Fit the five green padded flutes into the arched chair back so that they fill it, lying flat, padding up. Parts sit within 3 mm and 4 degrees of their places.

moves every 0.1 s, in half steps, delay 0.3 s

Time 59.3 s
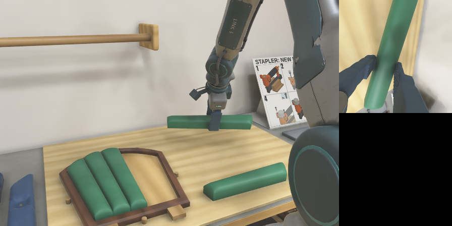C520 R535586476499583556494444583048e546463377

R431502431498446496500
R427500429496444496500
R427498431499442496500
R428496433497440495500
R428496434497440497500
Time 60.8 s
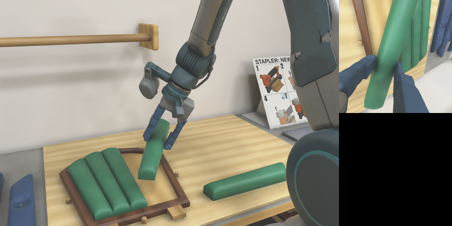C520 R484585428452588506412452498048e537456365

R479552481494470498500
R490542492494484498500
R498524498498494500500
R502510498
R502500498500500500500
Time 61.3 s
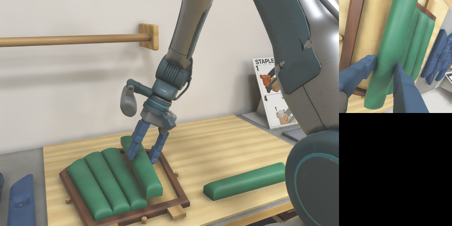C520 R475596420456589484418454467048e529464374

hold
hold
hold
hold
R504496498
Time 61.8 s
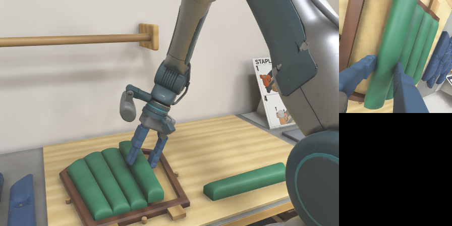C520 R475599420457589482418454466048e527467377

hold
R504496500
hold
R502496498
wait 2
R500500498
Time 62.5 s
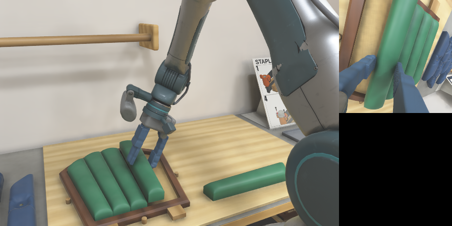C520 R475599420457589482418454466048e527467377

R498504498
R498508496
R500508498
R502508498
R502508498
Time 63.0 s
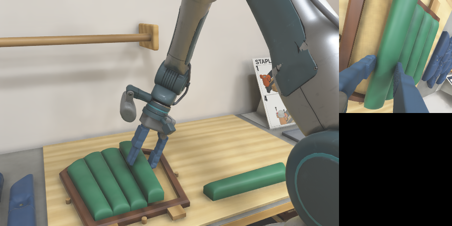C520 R475599420457589482418454466048e527467377

R502508498
R500508498
hold
R502502496502498500500
hold
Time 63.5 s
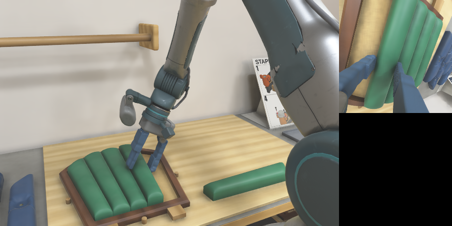C520 R475602420457589482418454467048e526469378

hold
R502498498500500500510
R502498498500500500505
hold
R502498498
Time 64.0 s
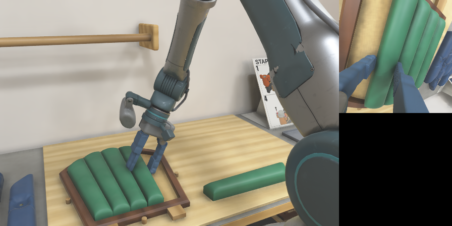C520 R474603420457589483418454466047e526469379

hold
hold
R500482500504506500500
R502466502508514499504
R508446505512526497500
R517440507516536497508
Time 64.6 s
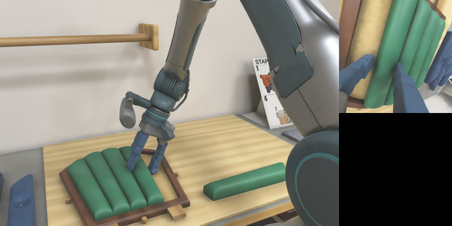C520 R475603420457589483418454466053e526469379

R538442509520544497500
R560450510522550493504
R583466509521552492500
R597480508520554488500
R608492506517554487500
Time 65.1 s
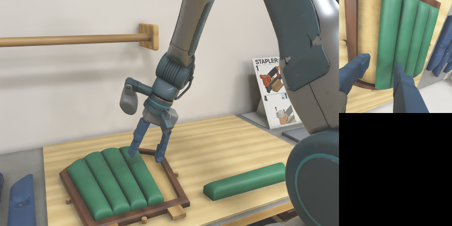C520 R478592421457590503411458481061e531459366

R607496504516552485500
R583502502512538488500
R551502500508522493500
R529504500504514495500
R526504499504512495500
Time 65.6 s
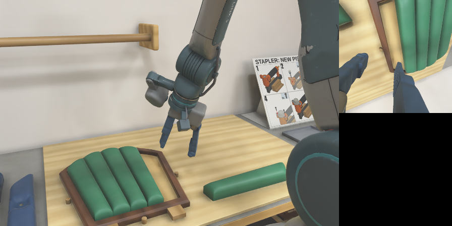C520 R501587424474591534407467517065e539450352

R528504497504512495500
R530502497502512496500
R529500498502512496500
R527500498502512496500
R527500498502512493500
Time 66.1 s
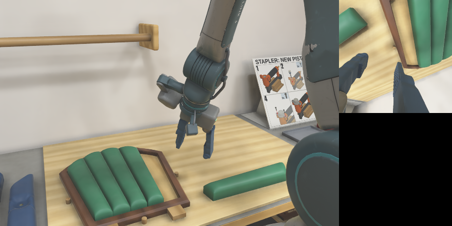C520 R510588424484590541409470530065e540449350

R553502496505524490500
R587502493506538486500
R612504493509550483500
R619506493509554481500
R614510491508556479500
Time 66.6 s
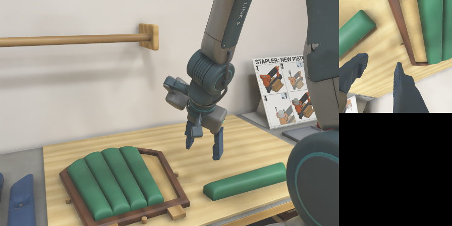C520 R518588424493589545412473540064e541449350

R609512488507556478500
R591518488506552480500
R570524487505546483500
R543526490502534486500
R524524493500524490500
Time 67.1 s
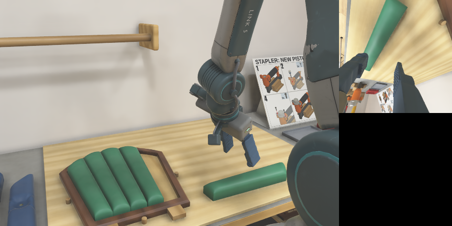C520 R545590422528584546435481573065e541450353

R511516496501514494500
R505508497
R502500498500502500500
hold
hold
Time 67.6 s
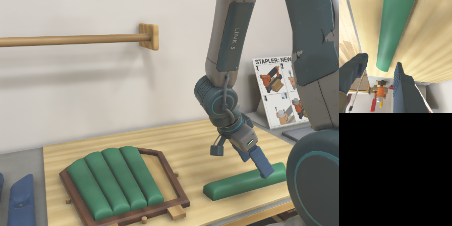C520 R556596420547580537455486588065e537456364

R500510500
R500522500
R500532498
R503532494
R503524492
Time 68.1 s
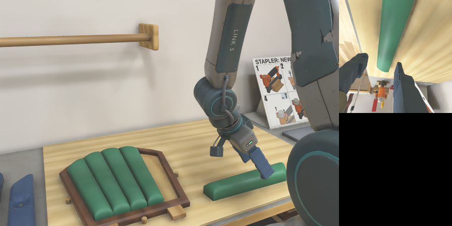C520 R556597420548580537456486589065e537456365

R503516494
hold
R502502496
hold
R500498498500500500473
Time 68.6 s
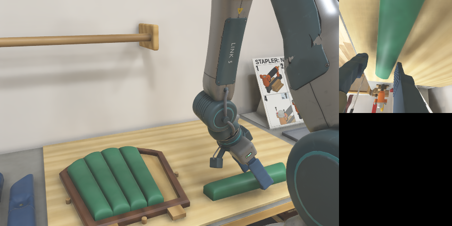C520 R556604420548580537456486589065e534461371

hold
hold
hold
hold
hold
